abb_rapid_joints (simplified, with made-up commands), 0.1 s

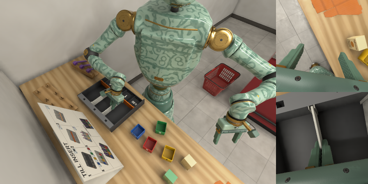R joints 31 46 -60 125 62 -114 125, 376 -226 30, 32 -14 -94, -40 -92 0, 3. L joints 36 71 -34 123 92 -108 100, 433 388 175, 31 13 -94, 41 -91 1, 80. Torso joints 369. Base. Camera 812 89 857, -58 -20 -79, -34 94 2
T_ROB_R: MoveAbsJ [31.2,46.4,-59.7,125.0,62.3,-114.5,125.0], v10, fine, tool0;
T_ROB_R: g_MoveTo 3.2;
T_ROB_L: MoveAbsJ [36.2,70.8,-33.5,122.7,91.9,-107.9,99.7], v10, fine, tool0;
T_ROB_L: g_MoveTo 80.0;
Set_torso [369.0];
Set_base [0.0,0.0,0.0];

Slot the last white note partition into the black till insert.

T_ROB_R: MoveAbsJ [31.1,46.3,-59.9,124.6,61.9,-114.0,124.7], v20, fine, tool0;
T_ROB_R: g_MoveTo 20.2;
Set_base [0.1,0.0,0.0];
